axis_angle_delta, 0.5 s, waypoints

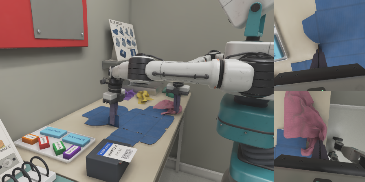R 399 -238 23, 1 -10 -99, -100 -8 0, 2. L 613 120 28, 7 1 -100, 7 -100 0, 2. Base. Camera 74 784 429, 50 -83 -27, -85 -52 3

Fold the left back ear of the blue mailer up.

right position: -1.7 -1.9 0.1; rotation: -0.50 0.85 -0.19 0.2; gripper: 0.3
left position: 0.0 -0.1 -0.3; rotation: -0.24 0.12 0.96 0.2; gripper: 0.0
